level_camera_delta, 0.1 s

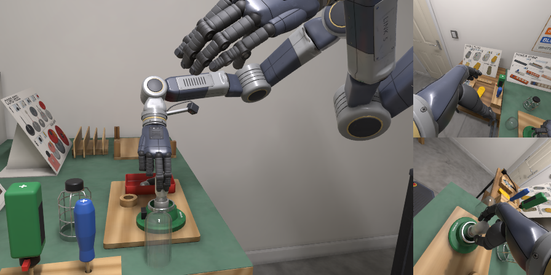R -96 301 766, 1 100 1, 20 1 -98, 37, tips 15 21 124, 24 73 125, 7 73 125, -10 40 66, -21 39 59. L 12 0 459, -52 78 35, 63 7 77, 96, tips 15 12 123, 21 -106 124, 4 -106 125, -13 -107 122, -28 -104 102. Base. Camera 423, 1 23 97, 100 -5 0

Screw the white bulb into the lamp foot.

R499501499499448500491t500504500i500495500m500494500r500500500l500500500 L500500500500500500500 B500500500
